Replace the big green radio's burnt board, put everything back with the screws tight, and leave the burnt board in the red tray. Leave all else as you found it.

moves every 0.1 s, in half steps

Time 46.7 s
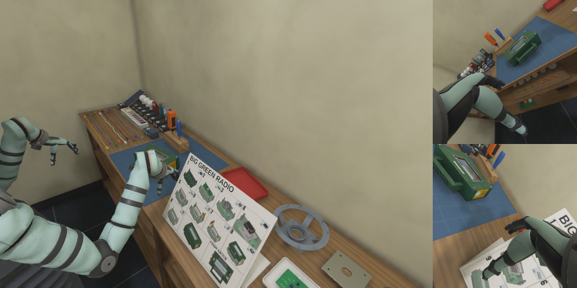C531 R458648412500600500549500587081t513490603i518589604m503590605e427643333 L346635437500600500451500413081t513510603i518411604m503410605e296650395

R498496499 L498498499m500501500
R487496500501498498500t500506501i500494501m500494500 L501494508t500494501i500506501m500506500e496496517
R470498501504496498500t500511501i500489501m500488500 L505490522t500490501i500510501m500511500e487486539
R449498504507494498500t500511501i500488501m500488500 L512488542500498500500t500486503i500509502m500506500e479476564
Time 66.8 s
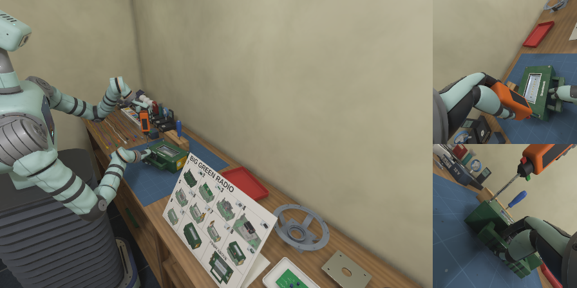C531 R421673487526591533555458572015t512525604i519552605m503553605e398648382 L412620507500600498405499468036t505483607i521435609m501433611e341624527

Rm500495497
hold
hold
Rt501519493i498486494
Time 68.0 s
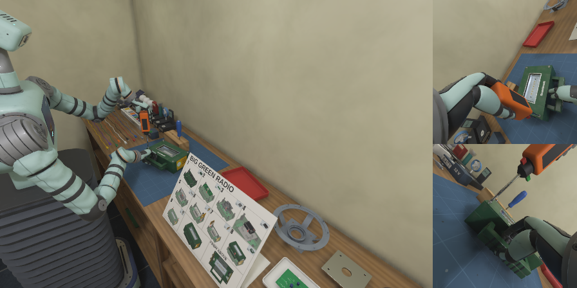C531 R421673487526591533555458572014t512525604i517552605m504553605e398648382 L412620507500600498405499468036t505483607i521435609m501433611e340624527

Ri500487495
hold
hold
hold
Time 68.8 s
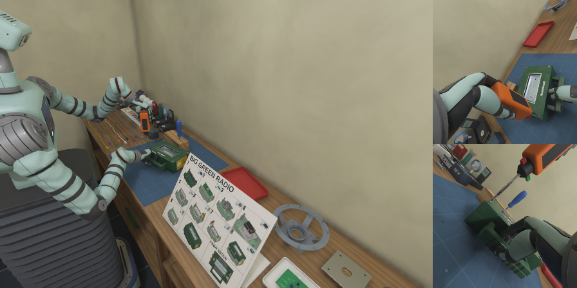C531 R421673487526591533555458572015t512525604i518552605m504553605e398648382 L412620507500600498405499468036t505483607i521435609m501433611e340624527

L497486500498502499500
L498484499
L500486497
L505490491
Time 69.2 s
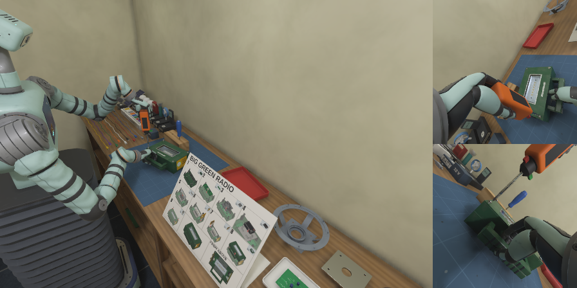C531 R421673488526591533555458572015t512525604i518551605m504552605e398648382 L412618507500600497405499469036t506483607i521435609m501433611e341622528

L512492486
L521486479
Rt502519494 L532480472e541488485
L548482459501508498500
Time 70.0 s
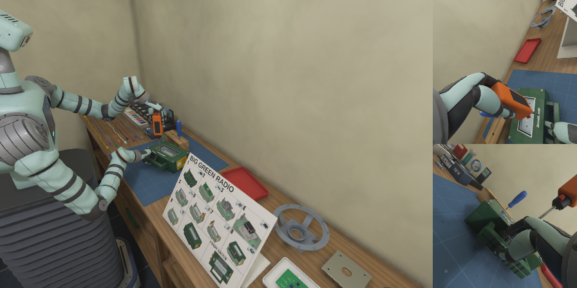C531 R421673488526591533555458572015t513525604i518552605m504552605e398648382 L435615490499600497401499483036t506483607i521435609m501433611e360617517

L577494434500522497500e554480449
L565494442500520497500e542466475
L552494455500516497500e530464489
Rt502519493i499486494m500495498 L536496470500510497500e519474493
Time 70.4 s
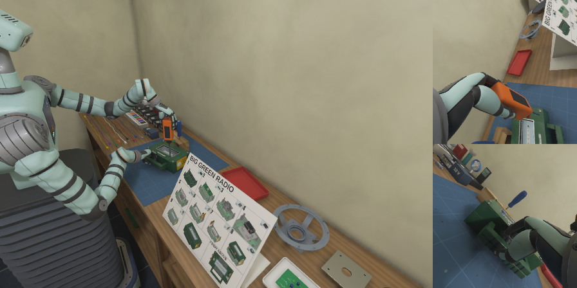C531 R421673487526591533555458572015t513525604i518551605m504553605e398649382 L449615478499600498400499497036t506483607i521435609m501433611e370610510

Rt502520493 L520498483500506497500e510482501
Rt502521492i499485494m500494498 L508500491e502488507
L500500497e497492510
L497500500e496498507
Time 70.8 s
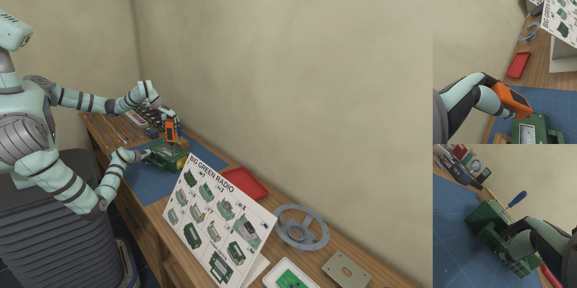C531 R421673487526591533555458572014t513525604i519552605m503552605e398648382 L451617477500600498400499499036t506483607i521435609m501433611e372607510

Le497502503
Rt501519493i498486494m500495497
Rt501518494i498487495m500495498 L497496497
Rt501517494m500496498
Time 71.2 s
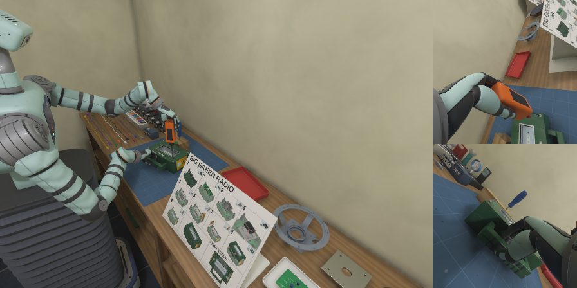C531 R421673487526591533555458572014t513525604i517552605m503553605e398649382 L451617477500600497400500499036t506483607i521435609m501433611e371607511

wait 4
Rt502519494i500486495m500495498 L497496500
hold
hold
hold
Rt501516494i499488495m501496498 L496498499
Rt501515495i499489495 L497504500
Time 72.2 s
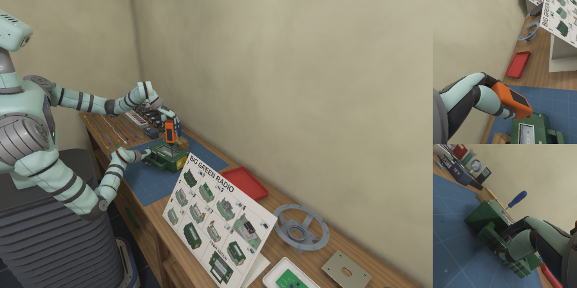C531 R421673487526591533555458572015t513525604i519552605m503553605e398648382 L451618477500600497400500499036t506483607i521435609m501433611e371608511

Rt501514496i499489496 L497506500
Rt501517494i499487495 L497508500
Rt502522492i498484494m500494498 L497510500
Rt502523491i498484493 L498512499
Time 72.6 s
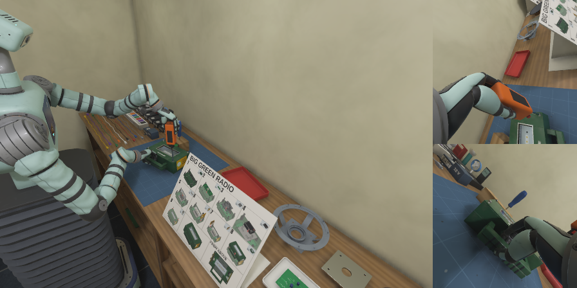C531 R421673487526591533555458572014t513525604i518552605m504553605e398648382 L451620477500600497400500499036t506483607i521435609m501433611e370609511

Rt502525490i498482492m500492497 L497512497
Rt502524491 L497514500
Rt502522492i501482493 L499516502
Rt503521492i503483493m500493497
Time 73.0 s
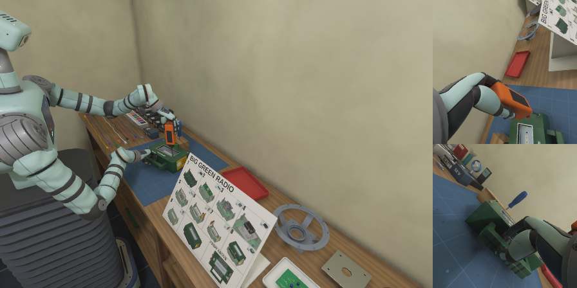C531 R420673488526591533555458572014t511525604i517552605m503552605e398648382 L451621477501600497400501499036t506483607i521435609m501433611e370610511

Rt503519494i502484494m500494498
Rt502517495i499487495m500495498
Rt501515495i498488495
Rt501513496i499489496m500496498 L499514502
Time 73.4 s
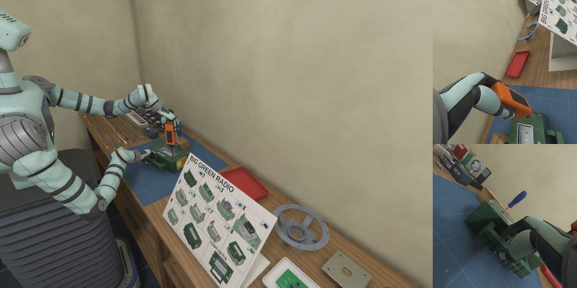C531 R420673487526591533555458572015t512525604i518552605m503553605e398648382 L451620477500600497400500499036t505483607i521435609m501433611e370610511

Rt501511497i499490497m500497499 L500512500
Rt501512496i499489496m500496498 L500512500
Rt501513496 L499510502
Rt501514496
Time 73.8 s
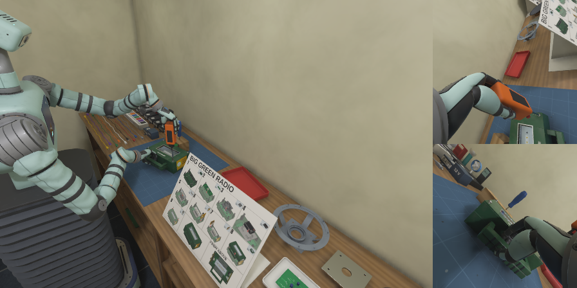C531 R421673487526591533555458572015t512525604i517552605m503553605e398648382 L451620477500600497400500499036t505483607i521435609m501433611e370609511

Rt501516495i500487495m500495498
Rt502519494i500485494m500494498
hold
hold
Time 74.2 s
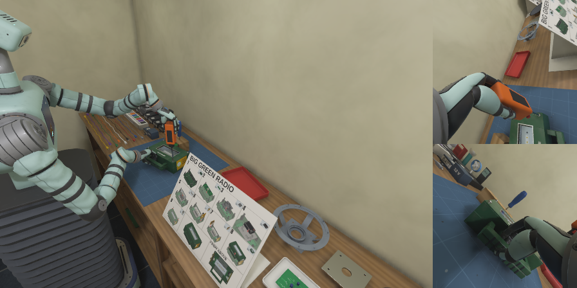C531 R421673487526591533555458572014t512525604i519552605m503552605e398648382 L451620477500600497400500499036t505483607i521435609m501433611e370609511

Rt501517495i498487495
Rt501515495i498488495m501495498
Rt501514496i498489496m501496498 L500510500
Rt501513496
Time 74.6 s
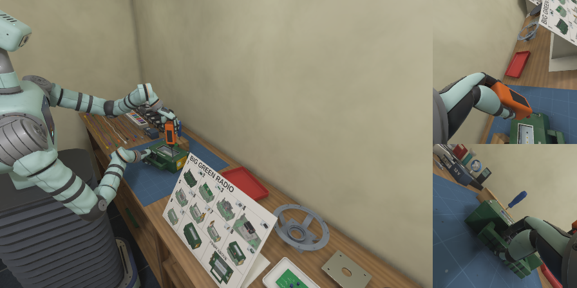C531 R420673487526591533555458572015t512525604i517552605m504553605e398648382 L451620477500600497400500499036t505483607i521435609m501433611e370609511

Rt501512496
Ri500489496 L497510500
Rt501514496i500488496
Rt502518494i500486495m500495498
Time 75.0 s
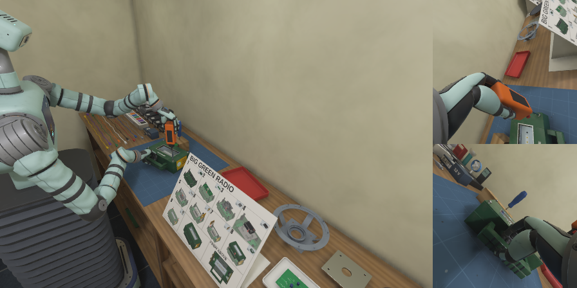C531 R421673487526591533555458572015t512525604i518552605m504553605e398648382 L451620477500600497400500499036t505483607i521435609m501433611e370609511

Rt502520493i499485494m500494498
hold
Rt502519494
Rt502518494i500486494 L498504499
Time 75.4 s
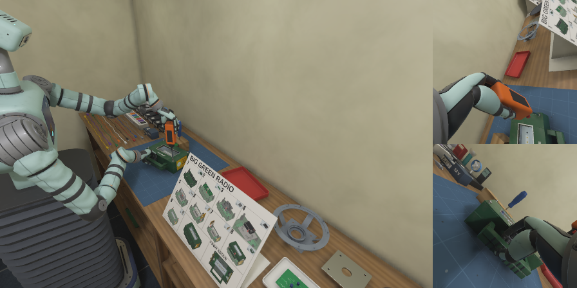C531 R421673487526591533555458572014t512525604i517552605m504552605e398648382 L451620477500600497400500499036t505483607i521435609m501433611e370609511

Rt502517495i500487495m500495498 L498492499
Rt501515495i500488495m500496498 L498486499500498500500
Rt501513496i499489496 L497484500
Rt501513497i499490497m500497499 L499488502
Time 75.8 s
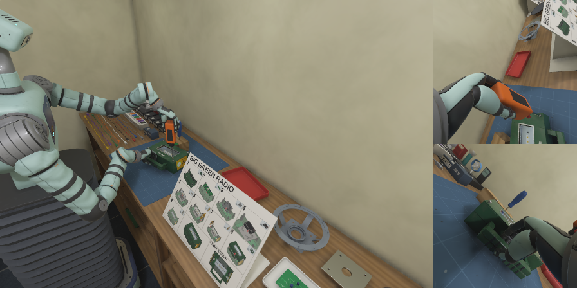C531 R421673487526591533555458572015t512524604i518551605m503552605e398649382 L451618477500600497400500498036t506483607i521435609m501433611e371608511

Rt501514496i499490496 L503492508
Rt501515496i499489496m500496499 L511490515
Rt501514496 L514486520
Rt501513496i500490496m500497498 L521484528
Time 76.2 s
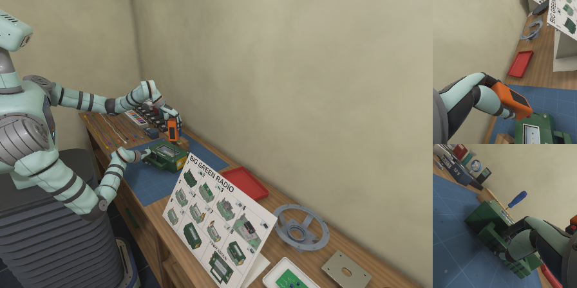C531 R421673488526591533555458572015t512524604i517551605m503552606e398648382 L454617481500600497400500498036t506483607i521435609m501433611e371606511

Rt501512497i500491497 L530486539500494500500
Rt501511497m500497499 L536490547500490500500
Rt501513496i500490496 L541492554500486500500
Rt501515496i499489496m500496499 L540494552503486500500
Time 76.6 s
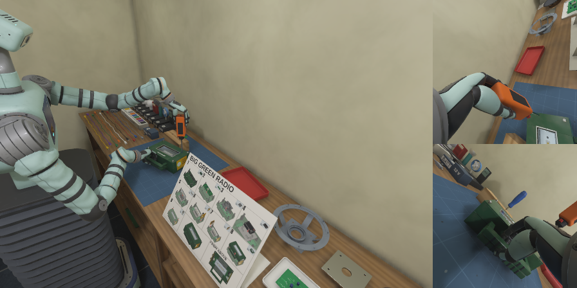C531 R421673487526591533555458572015t512524604i518551605m503552605e398648382 L463616492499600497401499490036t506483607i521435609m501433611e374601511

L532494546503488500500
Rt501514496 L524496534501490498500
Rt501513496 L514496520501494498500
Ri500490497 L508498509
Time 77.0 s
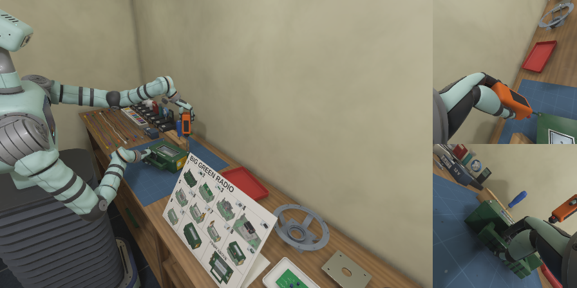C531 R421673488526591533555458572015t512525604i517551605m503552605e398649382 L468616499499600497401498484036t506483607i521435609m501433611e377596510

Rt501512497m500497499 L502500501
L498502499
Rt501511497i500491497 L496500499500498500500
Rt501510497i500492497 L496498499
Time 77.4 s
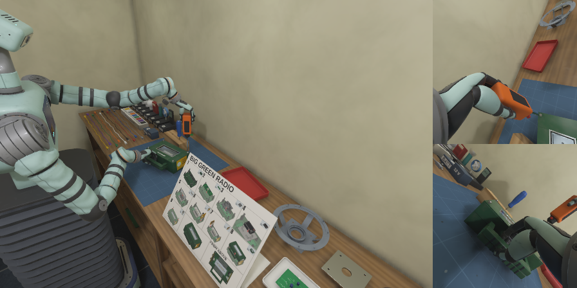C531 R421673487526591533555458572015t512524604i518551605m503552606e398649382 L468617499499600497401499484036t506483607i521435609m501433611e377596510

Rt500509498m501498499
Rt500508498i499493498 L498496499
Rt500510497i499492497
Rt501512497i499491497m500497499
L497498497
Rt501514496i500489496m500496498 L498502496
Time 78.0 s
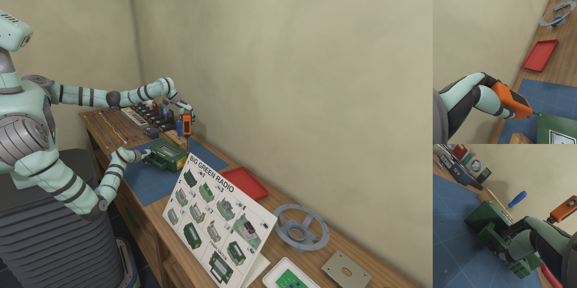C531 R421673487526591533555458572015t512524604i517551605m504552606e398649382 L468618499499600497401498483036t506483607i521435609m501433611e377597510

L498504496
L498504496
Ri499490496 L498504499
L498504499
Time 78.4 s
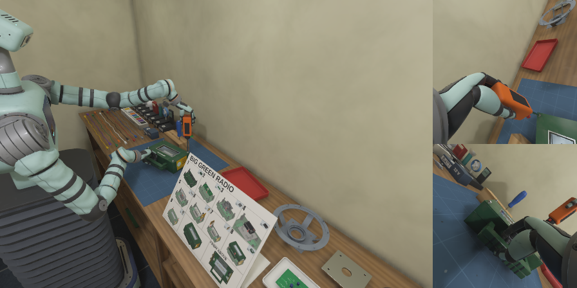C531 R421673487526591533555458572015t512524604i518551605m504552605e398649382 L469620499499600497401498483036t506483607i521435609m501433611e377597509

L497506497
Rt501516495i499489496 L496508499
Rt501517495i499488495m500495498 L497510500
Ri499487495
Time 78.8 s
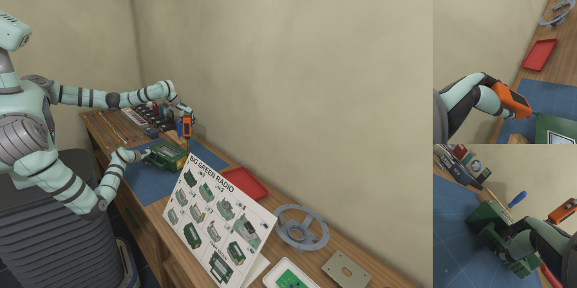C531 R421673487526591533555458572015t512525604i518552605m504553605e398648382 L468621499499600497401499483036t506483607i521435609m501433611e376598509

L499510502500500500500
Rt502516495
Rt502515495m500495498
Rt502514496i500488496
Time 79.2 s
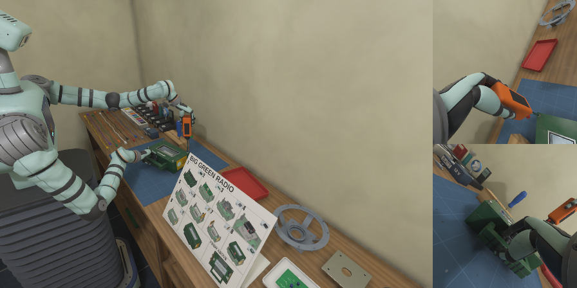C531 R420673487526591533555458572015t512525604i517552605m503553605e398648382 L468620499500600497401499484036t505483607i521435609m501433611e376598509

Rm500496498
hold
Rt501513496i499489496
Rt501512496
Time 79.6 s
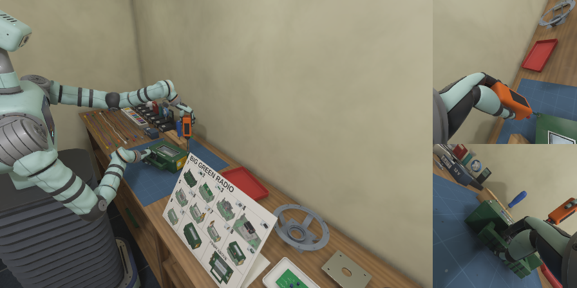C531 R421673487526591533555458572015t512525604i518552605m503553605e398648382 L469620499500600497401499484036t505483607i521435609m501433611e376598509

hold
Rt501513496
Rt502516495i500487495m500495498
Rt502518494i500486494m500494498
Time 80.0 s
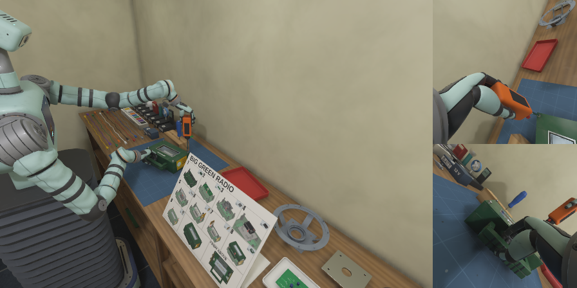C531 R420673487526591533555458572015t512525604i518552605m503553605e398648382 L469620499500600497401499484036t505483607i521435609m501433611e377598509

hold
hold
L497512500
hold
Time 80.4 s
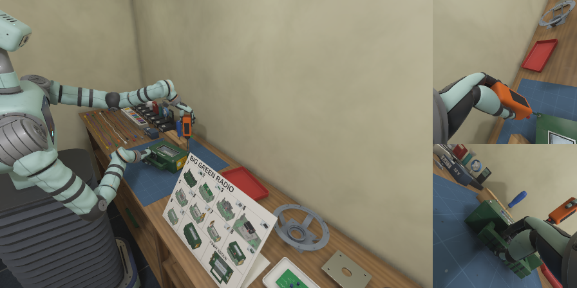C531 R421673487526591533555458572014t512525604i519552605m503552605e398648382 L469620499500600497401499484036t505483607i521435609m501433611e377598509

L499512502
hold
Rt502516495i499487495m501495498
hold
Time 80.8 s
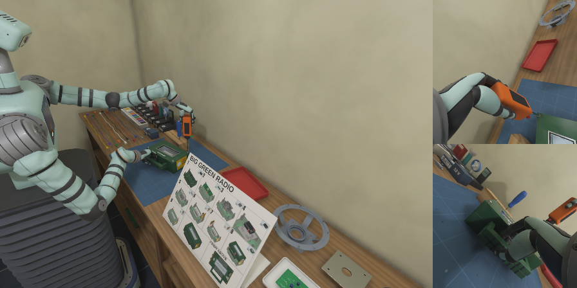C531 R421673487526591533555458572014t512525604i519551605m503552605e398648382 L469620499500600497401499484036t505483607i521435609m501433611e377598509

hold
hold
hold
Rt501515495i498488495 L497510500
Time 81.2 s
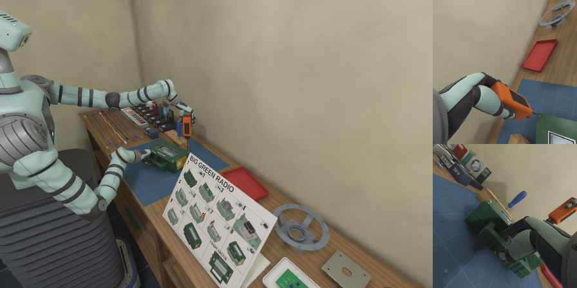C531 R421673487526591533555458572015t513525604i519551605m504552605e398648382 L469620499500600497401499484036t505483607i521435609m501433611e377598509

hold
L499512502
Rt502517495i499487495
Rt502518494i499486495
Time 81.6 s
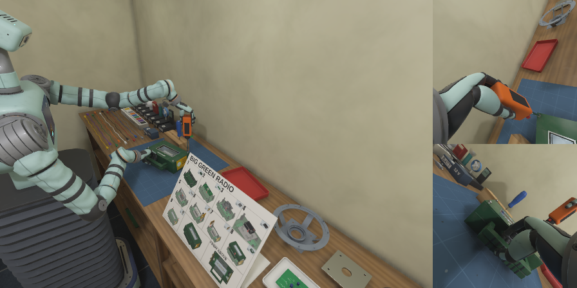C531 R421673487526591533555458572015t512525604i518552605m504552605e398648382 L469620499500600497401499484036t505483607i521435609m501433611e377597509

hold
hold
Rt502517495
hold
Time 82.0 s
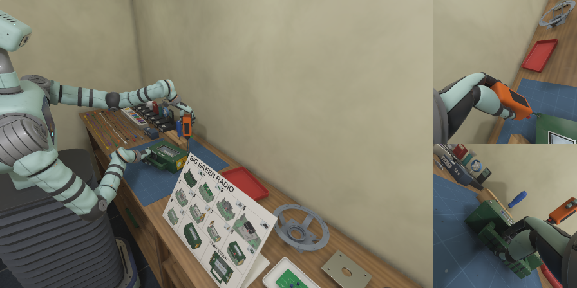C531 R421673487526591533555458572014t512525604i517552605m504552605e398648382 L469620499500600497401499484036t505483607i521435609m501433611e377597509

Rt502515495i500487495
Rt502514496i500488496m500496498
Rt502513496i500489496
Rt502512496
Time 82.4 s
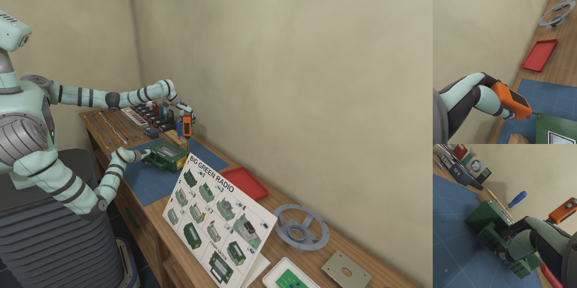C531 R421673487526591533555458572015t512525604i518552605m504553605e398648382 L469620499500600497401499484036t505483607i521435609m501433611e377597509

Rt502512497
hold
Rt502515495i499488495m500495498
Rt502516495
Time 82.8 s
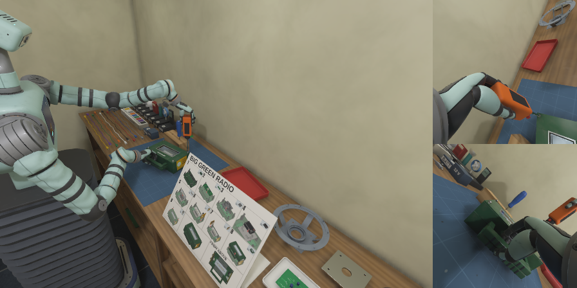C531 R421673487526591533555458572015t513525604i518552605m504553605e398648382 L469620499500600497401499484036t505483607i521435609m501433611e377597509

hold
Rt502516495i499487495
Rt502517494
Ri500486495m500494498
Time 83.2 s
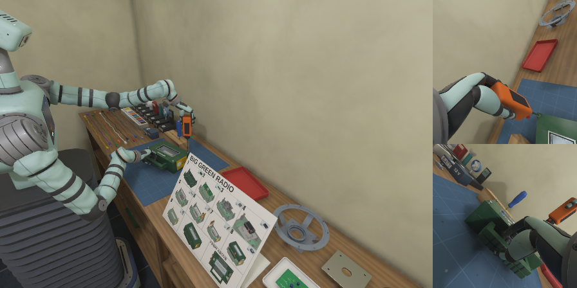C531 R421673487526591533555458572015t512525604i517552605m504553605e398648382 L469620499500600497401499484036t505483607i521435609m501433611e377597509

hold
hold
hold
Rt502516495i498487495m500495498
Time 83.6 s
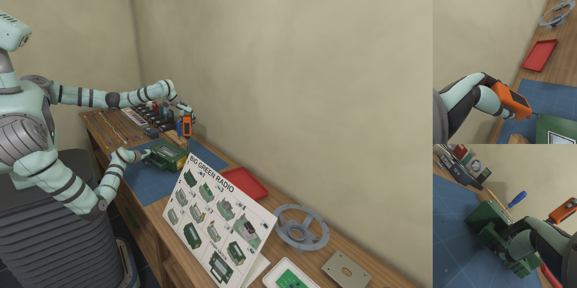C531 R421673487526591533555458572014t513525604i519552605m503552605e398648382 L469620499500600497401499484036t505483607i521435609m501433611e377597509

Rt502515496i498488496
Rt502514496m500496498
Rt502513496i500489496
Rt502512496i500490496
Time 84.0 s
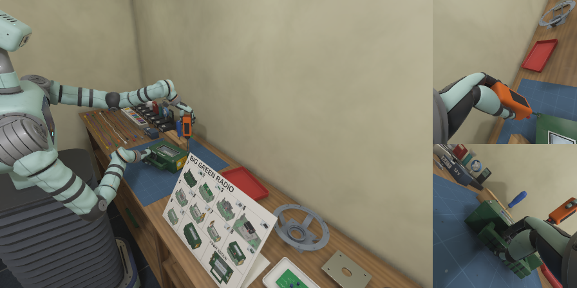C531 R421673487526591533555458572015t512525604i517552605m503553605e398648382 L469620499500600497401499484036t505483607i521435609m501433611e377597509

Rt501511497m500497499
hold
Rt502515495i499488495m500495498
Rt502517495i499487495
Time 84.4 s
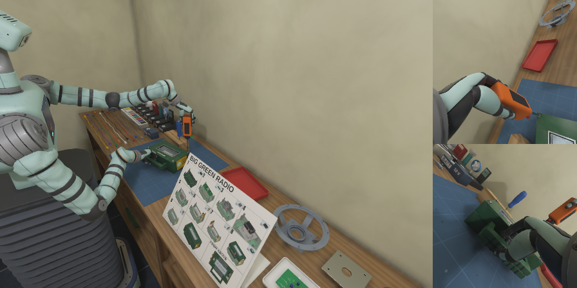C531 R421673487526591533555458572015t512525604i518552605m503553605e398648382 L469620499500600497401499484036t505483607i521435609m501433611e377597509

L497508500
Rt502518494i500486495m501494498 L499498502
L499488502500500503500
Rt502517495m500495498 L498486499
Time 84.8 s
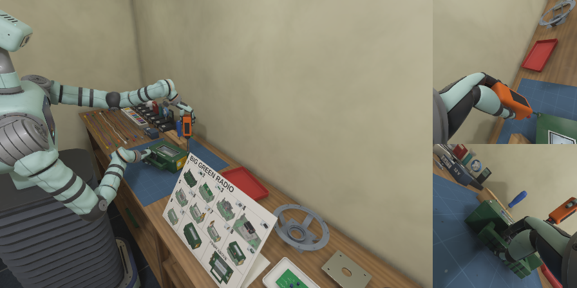C531 R421673487526591533555458572014t512525604i518551605m504552605e398649382 L469619499498600497401498484036t506483607i521435609m501433611e377597509

Rt502516495i499488495 L496486499
Rt501515496i499489496m500496498 L492488506
Rt501513496i499490496m500497498 L487490515
Rt501512497i499491497m500497499 L482484524
